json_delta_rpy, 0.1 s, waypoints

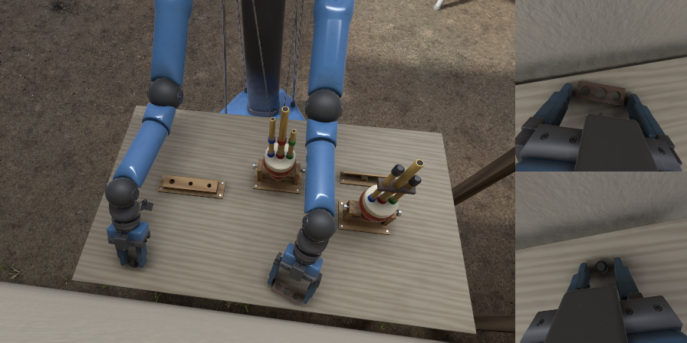R 816 -266 20, 61 0 -79, 0 -100 0, 43. L 836 175 21, 58 -21 -79, -35 -94 -1, 94. Base. Camera 911 112 881, -43 -7 -90, -12 99 -2

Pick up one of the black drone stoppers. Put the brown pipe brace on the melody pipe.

{"right": {"position": {"x": -0.8, "y": 0.0, "z": -0.5}}, "left": {"position": {"x": 5.0, "y": -2.0, "z": -0.3}}, "base": {"forward": 0.0, "left": -0.2, "turn_left": 0.0}}
